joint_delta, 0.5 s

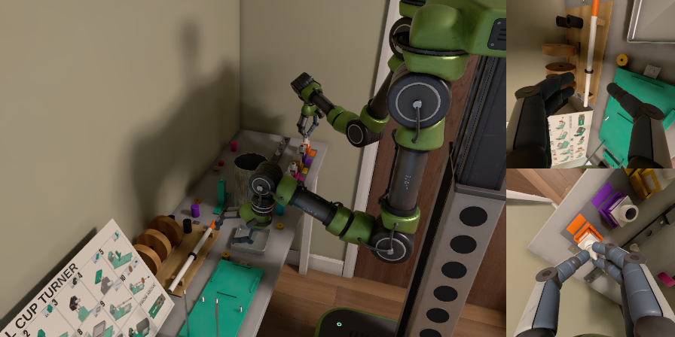R joints 38 14 92 -35 -104 -97, 425 -545 900, 8 7 -99, 64 76 10, 2, tips 0 -9 145, 12 11 147, -12 9 146. L joints -3 -8 119 0 -106 3, 506 202 929, 71 0 -71, -71 0 -71, 47, tips 0 33 145, 12 -31 147, -12 -31 147. Torso joints 684. Base. Camera 157 1104 1751, 25 -81 -53, -95 -30 2

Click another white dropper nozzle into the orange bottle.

R501494465505531522498t500503499i500497499m500498500 L497503498499498503501t500500500i500499500m500499500 T499
